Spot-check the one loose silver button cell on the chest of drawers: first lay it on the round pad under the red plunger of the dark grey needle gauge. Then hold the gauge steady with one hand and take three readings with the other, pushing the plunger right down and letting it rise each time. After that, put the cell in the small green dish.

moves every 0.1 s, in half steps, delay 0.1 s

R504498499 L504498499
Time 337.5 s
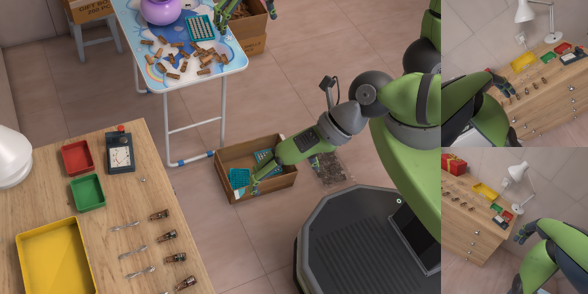C556 R530687467500600500408500461118t515472641i523610644m506610644e644606487 L547696364500600500592500539118t515527641i523390644m506390644e652608331

R504502499 L504502499
R504510499e500512500 L504510499e500512500
R504524499e500526500 L504524499e500526500
R504538499e500542500 L502540499e500542500
R504552499e500552500 L502554499e498552501
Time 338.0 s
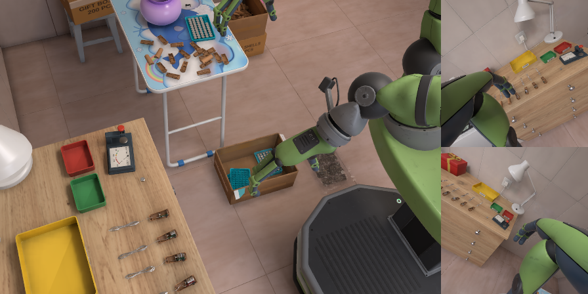C556 R531690466501600500408500461118t515472641i523610644m506610644e644608487 L547698364500600500592500539118t515527641i523390644m506390644e652611331

R504562499e498556501 L502564499e496558501
R502566499e498558501 L504566499e498558501
R502562499e498558501 L504562499e500558500
R502556499e500558500 L504556499e500558500
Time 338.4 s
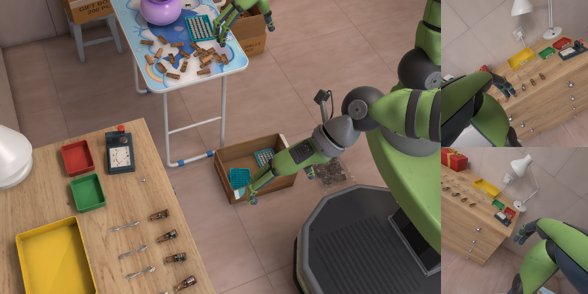C556 R531699466501600500408500461118t515472641i523610644m506610644e643615487 L547707364500600500592500539118t515527641i523390644m506390644e651618331

R504554499e502558499 L504556499e500558500
R504554499e502558499 L504556499e500558500
R504556499e500558500 L501556497e500558500
R502556499e500558500 L501556497e500558500
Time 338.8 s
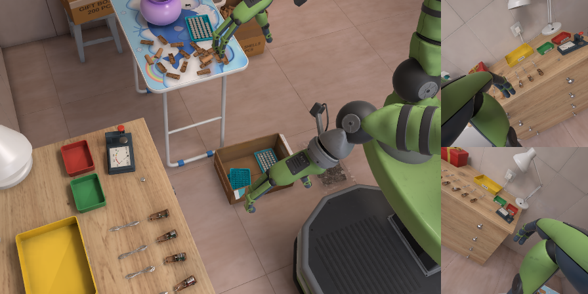C556 R531708466501600500408500461118t515472641i523610644m506610644e643624487 L547716364500600500592500539118t515527641i523390644m506390644e651627331

R502554499e500558500 L502554499e500558500
R502554499e500558500 L504554499e502558499
R504554499e500558500 L504554499e502558499
R504554499e500558500 L504554499e502558499
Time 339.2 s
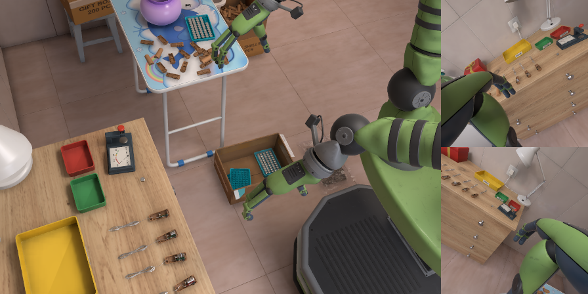C556 R530718467501600500408500461118t515472641i523610644m506610644e643636487 L547727364500600500592500539118t515527641i523390644m506390644e651638331

R504554499e500558500 L502554499e500558500
R502550499e502558499 L502552499e502558499
R502542499e504558501 L502544499e504556499
R502528499e504544501 L504530499e504542499
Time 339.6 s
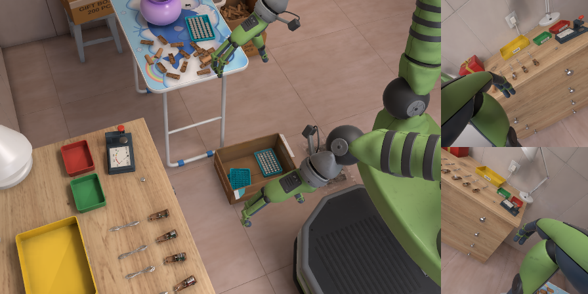C556 R531726467501600500408500461118t515472641i523610644m506610644e643643487 L547734364500600500592500539118t515527641i523390644m506390644e651645331

R504514499
hold
hold
hold
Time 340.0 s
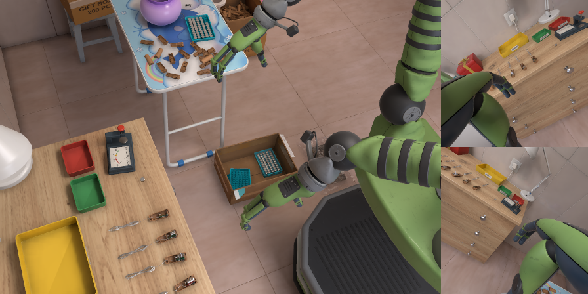C556 R531730467500600500408500461118t515472641i523610644m506610644e644648487 L547738364500600500592500539118t515527641i523390644m506390644e652650331

Lt501492503
Lt501496501
Lt501496501
Lt501496501
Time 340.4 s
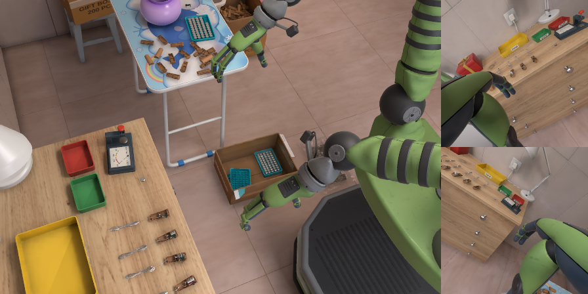C556 R531730467500600500408500461118t515472641i523610644m506610644e644648487 L547738364500600500592500539117t516522643i523390644m506390644e652650331

hold
hold
Lt500497502
Lt500497502
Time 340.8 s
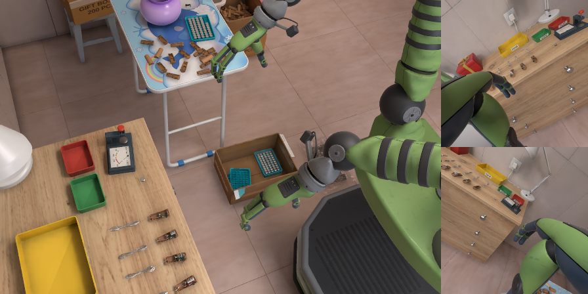C556 R531730467501600500408500461118t515472641i523610644m506610644e644648487 L547738364500600500592500539114t517519644i523390644m506390644e652650331

Lt500496501
Lt500496501
Lt500496500
Lt501493500
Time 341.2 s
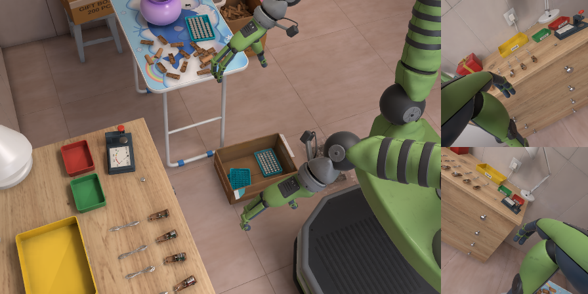C556 R531730467501600500408500461118t515472641i523610644m506610644e644648487 L547738364500600500592500539110t517515645i523390644m506390644e652650331

Lt501491501
Lt502488501
Lt502487501
Lt501493499
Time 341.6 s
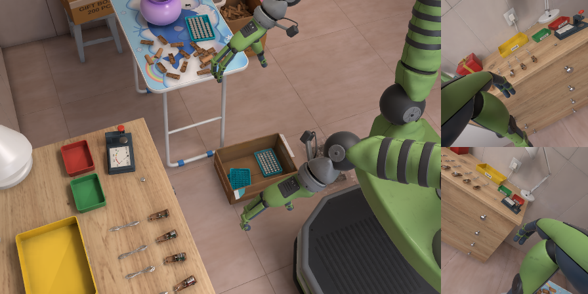C556 R531730467501600500408500461118t515472641i523610644m506610644e644648487 L547738364500600500592500539097t518502649i523390644m506390644e652650331

L504496499t500496502
Lt500496503
Lt500496502
L504498499
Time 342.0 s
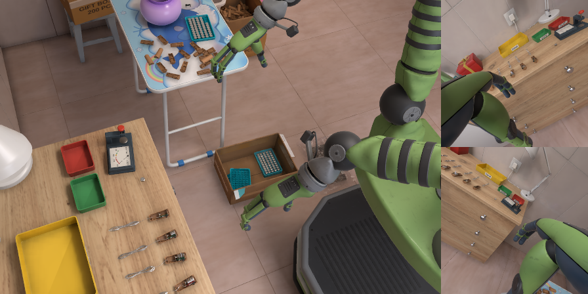C556 R531730467501600500408500461118t515472641i523610644m506610644e644648487 L547738364500600500592500539091t519496649i523390644m506390644e652650331

L504498499t501496500
Lt501496501
hold
Rt506504502i500503499m500501500 Lt500496500
Rt535526504i501515495m500511500 Lt500496500
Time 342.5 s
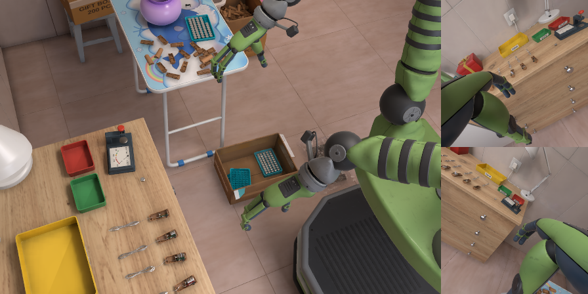C556 R531730467501600500408500461118t515472641i523610644m506610644e644648487 L547738364500600500592500539086t520491650i523390644m506390644e652650331

Rt567564492i503536483m499531496 Lt500496500
Rt567600467i503540477m498546489 Lt501496500
Rt525614446m498544481
Rt486588452i501513490 Lt501496500
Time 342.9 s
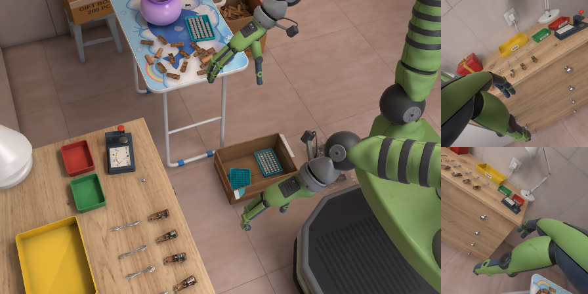C556 R531730466501600500408500461097t583531634i526644629m505642641e644648487 L547738364500600500592500539081t520486650i523390644m506390644e652650331

Rt473547474i501510490m500513488 Lt500496500
Rt482514495i501505495m500504496 Lt500496500
Rt496495509i501493506m500476515 Lt500496500
Rt489487516i502476521m500402522 Lt500496500
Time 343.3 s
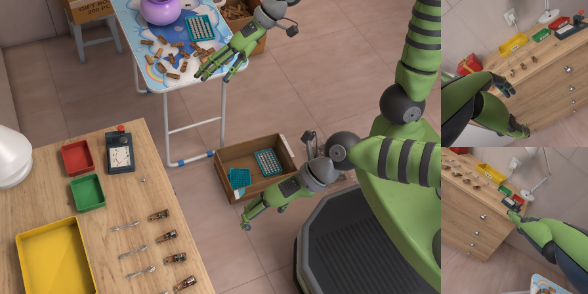C556 R531730467501600500408500461033t570617587i527660614m504670623e644648487 L547738364500600500592500539076t521481650i523390644m506390644e652650331

Rt479481518i502468524m501365473 Lt501496500
Rt470482512i502475516m501395427 Lt501496500
Rt479488506i501486507m501457427 Lt501496500
Rt487494500i500490505 Lt500496500
